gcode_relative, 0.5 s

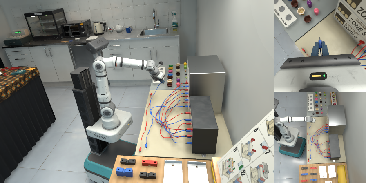R 442 286 166, 16 55 -82, 96 -30 -1, 11. Base. Camera 998 -1059 909, -45 75 -49, 88 46 -11

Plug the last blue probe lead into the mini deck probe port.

G91 G1 X66.0 Y-47.1 Z43.3 A-0.4 B0.0 C-20.6 S0.3
